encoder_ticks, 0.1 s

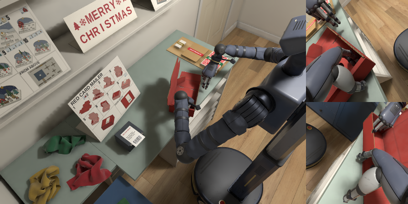R joints 38 38 -52 99 78 -78 -56, 449 -133 909, 2 -10 -99, -16 98 -11, 96, tips 16 -12 123, 24 106 124, 6 106 125, -10 40 66, -21 39 60. L joints 21 42 -42 111 63 -72 -36, 403 144 882, -2 12 -99, -17 98 13, 50, tips 15 -15 124, 24 -79 126, 6 -79 125, -10 -41 66, -22 -39 60. Torso joints 798. Base. Camera -45 852 2033, 44 -42 -79, -69 -73 0
2485,2486,1462,3171,2935,1163,1408,96,16,-12,123,24,106,124,6,106,125,-10,40,66,-21,39,60,2291,2527,1567,3315,2759,1230,1635,50,15,-15,124,24,-79,126,6,-79,125,-10,-41,66,-22,-39,60,798,0,0,2048

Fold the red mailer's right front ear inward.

2518,2465,1468,3087,2956,1147,1352,96,16,-12,123,24,106,124,6,106,125,-10,41,66,-21,39,60,2292,2527,1567,3314,2759,1230,1635,49,15,-15,124,24,-79,126,6,-79,125,-10,-41,65,-21,-39,60,798,0,0,2048
